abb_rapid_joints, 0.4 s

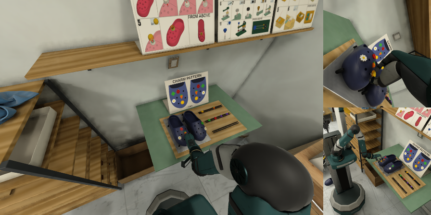R joints -68 37 137 -59 -21, 245 470 924, 38 38 -84, 5 90 43, 11, tips 15 29 125, 15 66 126, 7 44 70. Torso joints 671. Base. Head 70 50. Camera -34 245 1618, 22 60 -77, 94 -34 0
MoveAbsJ [-68.3,36.5,137.3,-59.4,-21.1], vmax, fine, tool0;
g_MoveTo 10.5;
Set_thumb [14.9,29.1,124.8];
Set_index [15.1,65.6,125.7];
Set_middle [6.8,43.6,70.2];
Set_torso [670.6];
Set_base [0.0,0.0,0.0];
Set_head [69.9,50.1];

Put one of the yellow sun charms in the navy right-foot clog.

MoveAbsJ [-68.4,37.5,136.8,-59.9,-21.1], vmax, fine, tool0;
g_MoveTo 0.0;
Set_thumb [14.9,32.4,124.0];
Set_index [15.5,61.7,125.5];
Set_middle [6.6,43.4,70.9];
Set_base [-0.2,0.0,0.0];
